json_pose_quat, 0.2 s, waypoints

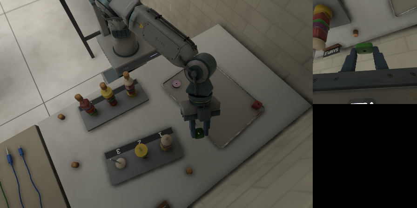R 756 -24 153, 56 -22 -80, 36 93 0, 34. Base. Camera 804 -213 712, -35 20 -92, 51 86 -1
{"arm": {"position": [0.756, -0.024, 0.153], "rotation": [0.312, 0.174, 0.932, -0.059], "gripper": 0.034}, "base": [0.000, 0.000, 0.000]}

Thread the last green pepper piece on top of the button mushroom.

{"arm": {"position": [0.746, -0.065, 0.181], "rotation": [0.313, 0.157, 0.935, -0.054], "gripper": 0.032}}
